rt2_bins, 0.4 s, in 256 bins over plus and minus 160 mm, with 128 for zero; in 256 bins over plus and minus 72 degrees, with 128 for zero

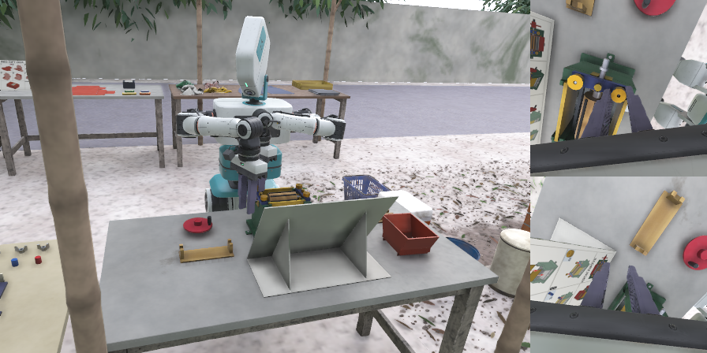R 599 -140 197, 0 0 -100, -91 -42 0, 32. L 394 -49 175, 0 0 -100, -89 -46 0, 25. Base. Camera 1664 -391 748, -89 26 -37, 26 97 5

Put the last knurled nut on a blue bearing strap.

0 128 128 128 128 128 128 193 128 128 128 128 128 128 175 128 128 128
